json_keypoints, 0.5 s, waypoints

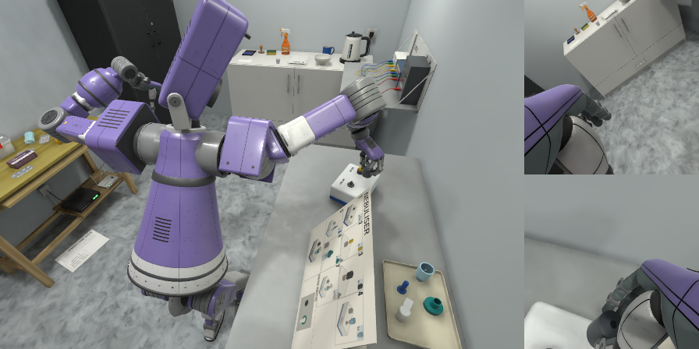R 417 -532 150, -1 0 -100, -55 -84 0, 28, tips 15 25 124, 24 68 125, 5 68 125, -10 43 56. L 440 372 307, 0 0 -100, -100 0 0, 96, tips 15 12 123, 21 -106 124, 4 -106 125, -13 -107 122. Base. Camera -438 -383 814, 71 24 -66, 29 -96 -4
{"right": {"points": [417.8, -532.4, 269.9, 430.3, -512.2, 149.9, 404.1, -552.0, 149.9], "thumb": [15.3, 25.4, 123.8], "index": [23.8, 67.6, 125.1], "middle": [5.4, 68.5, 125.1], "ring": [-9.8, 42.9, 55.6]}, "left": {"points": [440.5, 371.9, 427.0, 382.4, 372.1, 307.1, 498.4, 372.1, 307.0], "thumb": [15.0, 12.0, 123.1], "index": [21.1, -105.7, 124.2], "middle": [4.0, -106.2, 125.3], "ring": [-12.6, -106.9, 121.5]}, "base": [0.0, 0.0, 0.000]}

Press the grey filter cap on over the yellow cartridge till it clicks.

{"right": {"points": [473.6, -514.9, 265.7, 478.7, -498.9, 145.7, 467.4, -529.8, 145.6], "thumb": [17.1, 45.4, 117.5], "index": [22.7, 56.9, 122.1], "middle": [5.8, 58.5, 121.7], "ring": [-9.8, 42.5, 55.8]}, "left": {"points": [440.5, 372.2, 427.2, 382.4, 372.3, 307.2, 498.4, 372.2, 307.2]}, "base": [0.0, -0.1, 0.000]}
